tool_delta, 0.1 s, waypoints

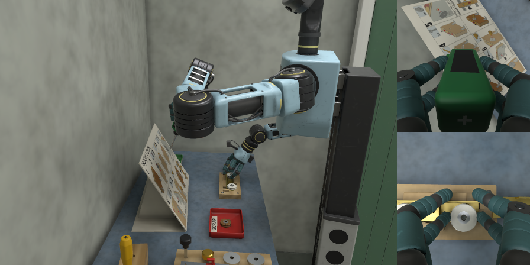R 138 653 1314, -54 84 3, 5 -1 100, 24, tips 18 -22 130, 19 18 130, -19 25 131, -19 -26 131. L -59 345 1100, -30 86 40, 67 49 -55, 35, tips 18 26 130, 19 -25 130, -19 -24 130, -19 24 130. Base. Camera 706, 0 33 94, 100 -1 0

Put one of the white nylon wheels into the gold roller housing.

R496500506500501501501t500499499i500500499m500493499r500508498 L500499499500500500486t499476492i505537480m506534484r505464481 B500500500
